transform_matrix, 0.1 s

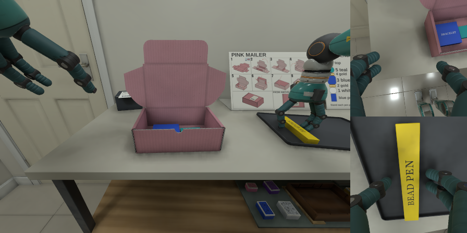R 580 -415 844, -1 -3 -100, -21 -98 3, 54, tips 0 -36 145, 12 35 146, -12 35 147. L 434 209 1010, 53 -10 -84, -18 -98 0, 90, tips 0 54 146, 12 -53 146, -12 -53 147. Base. Head 0 25. Camera 200 0 1053, 91 0 -42, 0 -100 0
right matrix: 0.978 -0.210 -0.007 0.580 -0.210 -0.977 -0.028 -0.415 -0.001 0.029 -1.000 0.844; gripper: 0.054; thumb: 0.000 -0.036 0.145; index: 0.012 0.035 0.146; middle: -0.012 0.035 0.147
left matrix: 0.830 -0.182 0.528 0.434 -0.154 -0.983 -0.096 0.209 0.536 -0.002 -0.844 1.010; gripper: 0.090; thumb: 0.000 0.054 0.146; index: 0.012 -0.053 0.146; middle: -0.012 -0.053 0.147
base: 0.000 0.000 0.000
head: -0.001 0.435

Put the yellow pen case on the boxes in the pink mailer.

right matrix: 0.978 -0.211 -0.007 0.580 -0.211 -0.977 -0.028 -0.415 -0.001 0.029 -1.000 0.844; gripper: 0.049; thumb: 0.000 -0.032 0.145; index: 0.012 0.031 0.146; middle: -0.012 0.030 0.146
left matrix: 0.830 -0.182 0.527 0.434 -0.154 -0.983 -0.096 0.209 0.536 -0.002 -0.844 1.009; gripper: 0.091; index: 0.012 -0.054 0.147
